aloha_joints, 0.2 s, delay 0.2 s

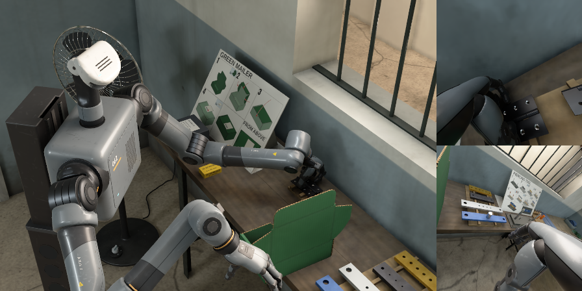R joints 22 51 -8 129 42 -97 40, 540 -265 229, 0 0 -100, 100 0 0, 96, tips 17 -13 122, 29 106 123, 6 107 125, -18 107 121. L joints 28 22 -8 78 -1 -94 65, 625 367 20, -12 -12 -99, -52 -84 17, 22, tips 17 -19 106, 26 -72 108, 6 -44 74, -13 -41 66. Torso joints 680. Base. Camera 693 -1266 1414, -18 77 -61, 98 22 -1
[0.492, 0.381, -0.140, 1.365, -0.010, -1.640, 1.136, 0.23, 0.017, -0.019, 0.106, 0.026, -0.072, 0.108, 0.006, -0.044, 0.074, -0.013, -0.041, 0.066, 0.391, 0.884, -0.140, 2.251, 0.740, -1.698, 0.691, 1.00, 0.017, -0.013, 0.122, 0.029, 0.106, 0.123, 0.006, 0.107, 0.125, -0.018, 0.107, 0.121, 0.680, 0.000, 0.000, 0.000]

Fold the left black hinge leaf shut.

[0.588, 0.381, -0.077, 1.219, 0.123, -1.703, 1.054, 0.19, 0.018, -0.023, 0.107, 0.026, -0.068, 0.108, 0.006, -0.044, 0.073, -0.013, -0.040, 0.065, 0.396, 0.884, -0.144, 2.247, 0.740, -1.699, 0.691, 1.00, 0.017, -0.013, 0.122, 0.029, 0.106, 0.124, 0.006, 0.107, 0.125, -0.018, 0.107, 0.121, 0.680, 0.000, 0.000, 0.000]
